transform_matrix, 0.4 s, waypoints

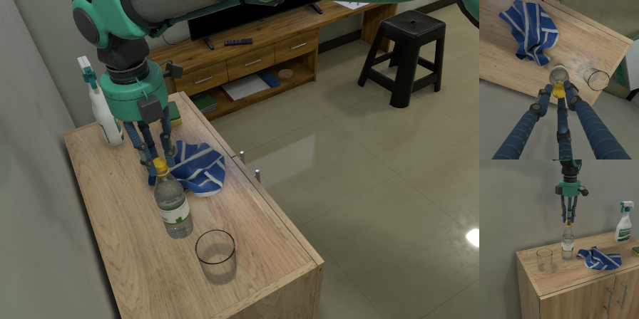R 384 884 1025, 0 0 -100, 34 -94 0, 30. Camera -75 538 1532, 68 26 -69, 28 -96 -8
matrix: 0.941 0.338 0.004 0.384 0.338 -0.941 0.000 0.884 0.004 0.001 -1.000 1.025; gripper: 0.030

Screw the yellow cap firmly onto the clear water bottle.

matrix: 0.941 0.338 0.004 0.384 0.338 -0.941 0.000 0.884 0.004 0.001 -1.000 1.017; gripper: 0.000
